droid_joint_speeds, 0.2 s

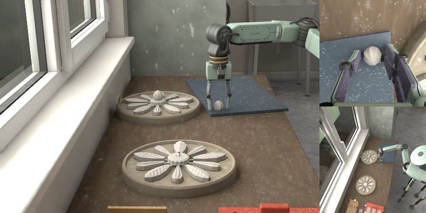R joints 65 99 -82 112 -78 94 -61, 673 -60 34, 0 0 -100, 94 33 0, 47. Torso joints 618. Base. Camera 268 1576 582, 34 -89 -31, -94 -35 -3

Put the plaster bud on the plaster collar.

[0.00, 0.00, 0.00, 0.00, 0.00, 0.00, 0.00, 0.79, 0.000, 0.000, 0.000, 0.00]
